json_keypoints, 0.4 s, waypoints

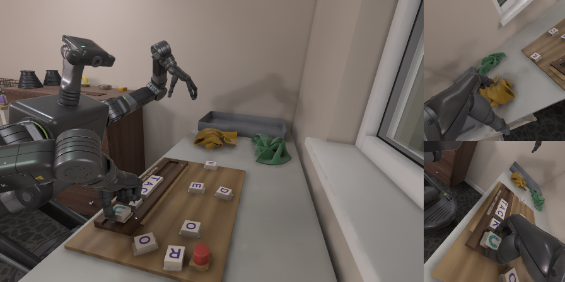R 469 -287 52, 0 1 -100, 6 100 1, 18, tips 15 24 124, 15 69 125, 6 45 63, -10 43 56, -22 42 51. L 427 316 243, 0 0 -100, -100 0 0, 96, tips 15 12 123, 21 -106 124, 4 -106 125, -13 -107 122, -28 -104 102. Base. Camera 757 -692 412, -16 93 -34, 98 19 6
{"right": {"points": [469.5, -287.3, 171.5, 468.0, -305.6, 51.4, 470.1, -267.7, 51.7], "thumb": [15.4, 24.1, 124.1], "index": [14.9, 69.3, 125.3], "middle": [6.0, 44.8, 62.9], "ring": [-10.0, 42.5, 55.6], "little": [-22.0, 42.0, 50.7]}, "left": {"points": [427.0, 316.3, 362.6, 368.7, 316.3, 242.8, 484.7, 316.5, 242.5], "thumb": [15.1, 12.0, 123.1], "index": [21.1, -105.7, 124.2], "middle": [4.0, -106.2, 125.3], "ring": [-12.5, -106.9, 121.5], "little": [-28.1, -104.4, 102.2]}, "base": [0.0, 0.0, 0.000]}

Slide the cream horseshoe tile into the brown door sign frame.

{"right": {"points": [467.3, -287.3, 169.5, 466.3, -297.7, 49.4, 467.5, -275.6, 49.5], "thumb": [16.7, 43.0, 119.2], "index": [17.4, 51.3, 120.4], "middle": [6.0, 44.8, 62.8], "ring": [-9.6, 41.0, 57.1], "little": [-21.6, 42.0, 50.7]}, "left": {"points": [426.7, 316.3, 362.6, 368.6, 316.3, 242.7, 484.6, 316.4, 242.6]}, "base": [0.6, 0.0, 0.000]}
